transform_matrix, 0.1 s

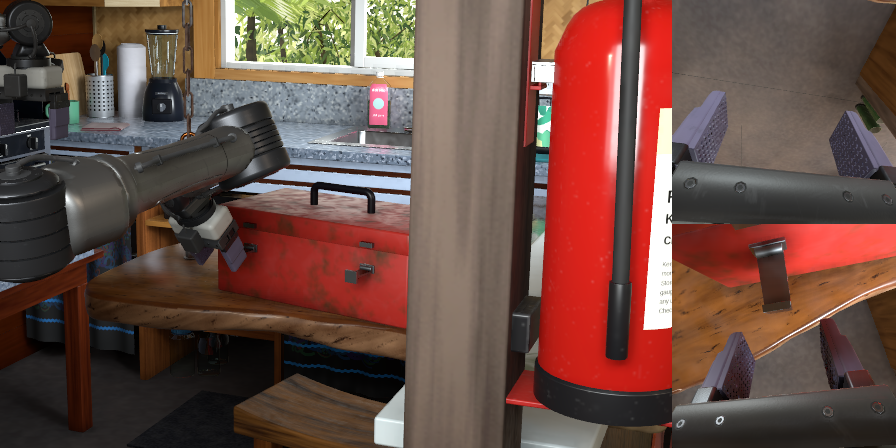R 721 -122 1043, 56 -12 -82, -22 -98 0, 61. L 608 163 1254, 0 0 -100, 0 -100 0, 94. Camera -922 -958 1506, 91 35 -22, 36 -93 1
right matrix: 0.798 -0.218 0.562 0.721 -0.180 -0.976 -0.123 -0.122 0.575 -0.003 -0.818 1.043; gripper: 0.061
left matrix: 1.000 0.000 0.001 0.608 0.000 -1.000 0.000 0.163 0.001 0.000 -1.000 1.254; gripper: 0.094

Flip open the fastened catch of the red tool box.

right matrix: 0.799 -0.219 0.560 0.691 -0.181 -0.976 -0.124 -0.116 0.573 -0.003 -0.819 1.072; gripper: 0.094
left matrix: 1.000 0.000 0.001 0.608 0.000 -1.000 0.001 0.163 0.001 -0.001 -1.000 1.254
